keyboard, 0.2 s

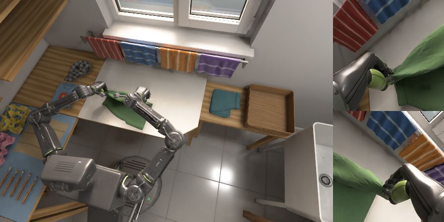R -217 925 489, 0 100 6, 25 -5 97, 0, tips 16 32 123, 21 45 124, 5 43 123, -12 47 122, -27 49 109. L -496 993 576, 1 100 4, -25 4 -97, 0, tips 16 -34 124, 22 -50 125, 3 -47 125, -12 -47 122, -28 -49 109. Base. Camera 1887, -6 92 39, 100 7 0

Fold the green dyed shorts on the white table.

R> a9 f8 s21 i1 L> a3 f6 s6 i2 l1
